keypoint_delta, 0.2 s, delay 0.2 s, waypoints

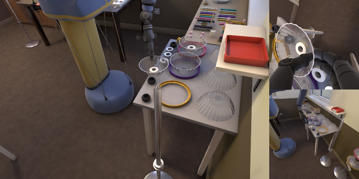R 42 700 973, 6 85 -52, -7 53 85, 0, tips 0 -12 176, 15 8 178, -15 8 178. Base. Camera 1500, -7 71 70, 99 10 0

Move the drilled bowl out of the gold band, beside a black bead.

R501500498500493487497511517t500485500i500516500m500514500 B499500500
